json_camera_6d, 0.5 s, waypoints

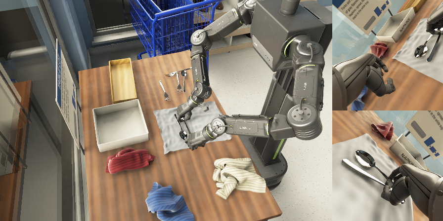R 92 55 1426, 4 68 74, -97 21 -15, 0, tips 15 31 90, 17 45 92, 5 38 54, -9 35 49, -18 34 44. L 129 160 1211, 3 67 74, 100 5 -8, 10, tips 14 -24 91, 15 -55 92, 5 -37 62, -8 -34 55, -17 -33 49. Base. Camera 1906, -3 -67 -74
{"right": {"position": [0.092, 0.055, 1.426], "rotation": [0.257, 0.705, -0.661, -0.966, 0.212, -0.149], "gripper": 0.000, "thumb": [0.015, 0.031, 0.090], "index": [0.017, 0.045, 0.092], "middle": [0.005, 0.038, 0.054], "ring": [-0.009, 0.035, 0.049], "little": [-0.018, 0.034, 0.044]}, "left": {"position": [0.129, 0.160, 1.211], "rotation": [0.093, -0.736, 0.670, 0.995, 0.049, -0.084], "gripper": 0.010, "thumb": [0.014, -0.024, 0.091], "index": [0.015, -0.055, 0.092], "middle": [0.005, -0.037, 0.062], "ring": [-0.008, -0.034, 0.055], "little": [-0.017, -0.033, 0.049]}, "base": [0.000, 0.000, 0.000]}

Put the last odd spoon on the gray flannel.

{"right": {"position": [0.091, 0.055, 1.427], "rotation": [0.259, 0.705, -0.660, -0.965, 0.212, -0.153], "gripper": 0.008, "thumb": [0.014, 0.025, 0.090], "index": [0.016, 0.054, 0.091], "middle": [0.005, 0.037, 0.060], "ring": [-0.009, 0.035, 0.052], "little": [-0.017, 0.032, 0.047]}, "left": {"position": [0.129, 0.159, 1.211], "rotation": [0.093, -0.737, 0.670, 0.995, 0.049, -0.084], "gripper": 0.009, "thumb": [0.014, -0.023, 0.091], "index": [0.015, -0.055, 0.092], "middle": [0.005, -0.037, 0.062], "ring": [-0.008, -0.034, 0.055], "little": [-0.017, -0.033, 0.050]}, "base": [0.000, 0.000, 0.000]}
